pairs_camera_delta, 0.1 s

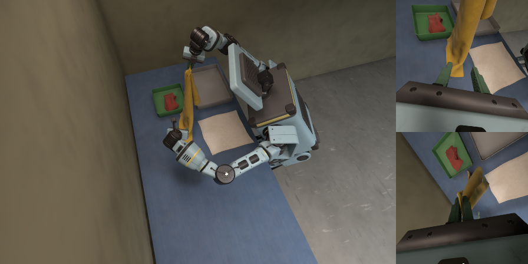R -49 -348 1369, -28 53 80, 96 19 21, 5. L -91 -17 1435, 19 -27 95, 98 15 -15, 44. Base. Camera 2179, -4 -55 -83

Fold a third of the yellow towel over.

R: position x=-3 y=+0 z=-6 rotation rx=+2.3 ry=-6.1 rz=-5.7 grip=-5 | L: position x=+0 y=+0 z=+0 | base forward=+0 left=+0 turn_left=+0.0
